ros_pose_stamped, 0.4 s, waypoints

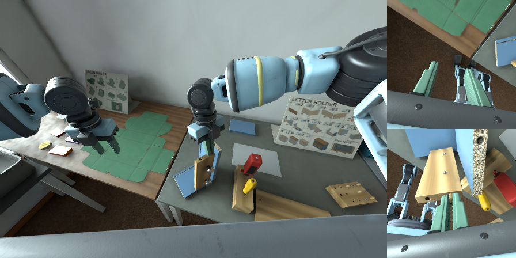R 396 -76 1043, -23 -15 -96, 54 -84 0, 6. L 406 272 1059, 0 1 -100, 0 -100 -1, 44. Base. Head -3 45. Camera 126 -4 1421, 71 -4 -70, -5 -100 0
right_pose: {position: {x: 0.3955, y: -0.0757, z: 1.0432}, orientation: {x: 0.950, y: 0.281, z: -0.133, w: 0.040}}
right_gripper: {position: 0.0062}
left_pose: {position: {x: 0.4059, y: 0.2722, z: 1.0585}, orientation: {x: -1.000, y: -0.002, z: 0.002, w: 0.003}}
left_gripper: {position: 0.0439}
base: {forward: 0.0000, left: 0.0000, turn_left: 0.000}
head: {pan: -0.052, tilt: 0.778}

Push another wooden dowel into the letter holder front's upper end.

right_pose: {position: {x: 0.3955, y: -0.0758, z: 1.0432}, orientation: {x: 0.950, y: 0.282, z: -0.131, w: 0.035}}
right_gripper: {position: 0.0212}
left_pose: {position: {x: 0.4065, y: 0.2721, z: 1.0586}, orientation: {x: -1.000, y: -0.001, z: 0.001, w: 0.003}}
base: {forward: -0.0002, left: -0.0001, turn_left: 0.000}
